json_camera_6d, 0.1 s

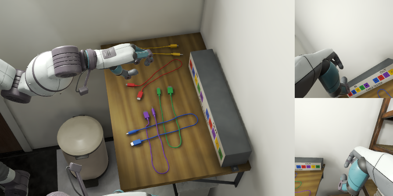R -2 269 953, 35 17 92, 94 0 -35, 14, tips 24 34 133, 26 83 136, 9 54 93. L -15 -100 1189, 61 24 76, -74 53 42, 18, tips 24 -31 133, 26 -85 135, 8 -54 93. Base. Camera 1205, -1 -59 -81
{"right": {"position": [-0.002, 0.269, 0.953], "rotation": [0.064, -0.985, 0.162, 0.936, 0.003, -0.353], "gripper": 0.014, "thumb": [0.024, 0.034, 0.133], "index": [0.026, 0.083, 0.136], "middle": [0.009, 0.054, 0.093]}, "left": {"position": [-0.015, -0.100, 1.189], "rotation": [0.302, 0.815, -0.495, -0.735, 0.530, 0.423], "gripper": 0.018, "thumb": [0.024, -0.031, 0.133], "index": [0.026, -0.085, 0.135], "middle": [0.008, -0.054, 0.093]}, "base": [0.000, 0.000, 0.000]}

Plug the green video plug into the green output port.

{"right": {"position": [-0.001, 0.269, 0.953], "rotation": [0.064, -0.985, 0.163, 0.936, 0.003, -0.352], "gripper": 0.014, "thumb": [0.024, 0.034, 0.134], "index": [0.026, 0.082, 0.135], "middle": [0.009, 0.054, 0.093]}, "left": {"position": [-0.015, -0.100, 1.190], "rotation": [0.302, 0.815, -0.495, -0.736, 0.530, 0.422], "gripper": 0.018, "thumb": [0.024, -0.031, 0.133], "index": [0.026, -0.085, 0.135], "middle": [0.008, -0.054, 0.093]}, "base": [0.056, -0.005, 0.070]}
